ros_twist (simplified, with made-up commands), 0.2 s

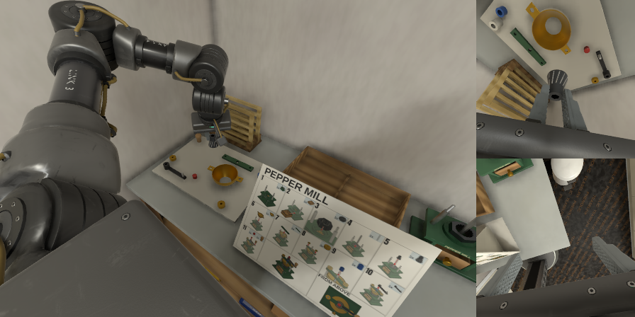R 516 -366 1165, 0 0 -100, 0 -100 0, 110. L 482 504 1070, 27 34 -90, -79 62 0, 21. Base. Head 42 44. Camera 111 55 1521, 53 48 -70, 67 -74 0

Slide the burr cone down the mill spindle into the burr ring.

right_twist: {linear: {x: 0.000, y: 0.000, z: 0.000}, angular: {x: 0.00, y: 0.00, z: 0.00}}
right_gripper: {position: 0.110}
left_twist: {linear: {x: 0.048, y: 0.019, z: 0.070}, angular: {x: 0.01, y: -0.01, z: 0.16}}
left_gripper: {position: 0.000}
cmd_vel: {linear: {x: 0.000, y: 0.000}, angular: {z: 0.00}}
head: {pan: 0.00, tilt: 0.00}
